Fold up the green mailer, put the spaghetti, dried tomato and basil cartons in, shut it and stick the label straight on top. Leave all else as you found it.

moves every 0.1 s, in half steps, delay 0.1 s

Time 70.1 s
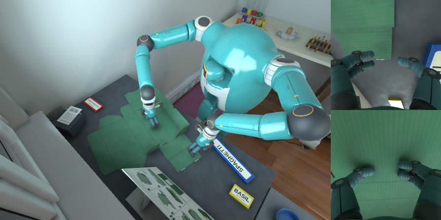C551 R478710400499600497555498416046t500469629i512532630m488531631e473629472 L542703349484598491586518547045t500532630i512469630m488469630e593596318

Rm500501501 L498518490500488500500
L495506494
hold
R502536505t500499502
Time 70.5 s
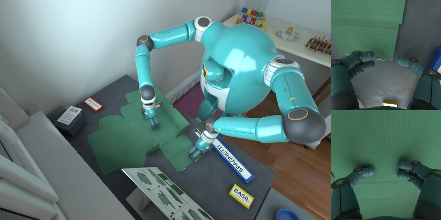C551 R478710400499600497555498416046t500469629i512532631m488531631e473629472 L542706347484598490581519555045t500532630i512469630m488469630e592599317

hold
hold
L497508497503500497500
Ri500512507 L494514496504500494500
L494520496506500493500
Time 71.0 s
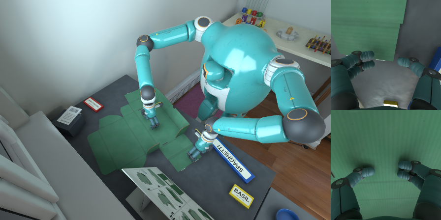C551 R478710400499600497555498416046t500469629i512532631m488531631e473629472 L541707346486599491582517555045t500532630i512469630m488469630e592599317

R501538506 L491518495506500493500
L490512493
L488504492
L487504490
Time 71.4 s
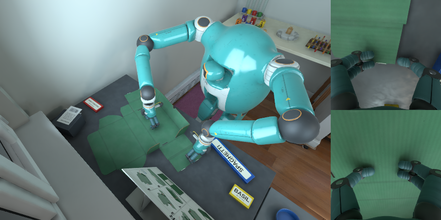C551 R478710400499600497555498416046t500469629i512532631m488531631e473629472 L540709346489599494582513555045t500532629i512469630m488469630e590600318

Ri500511507 L487504490
L488502492
hold
L490500493
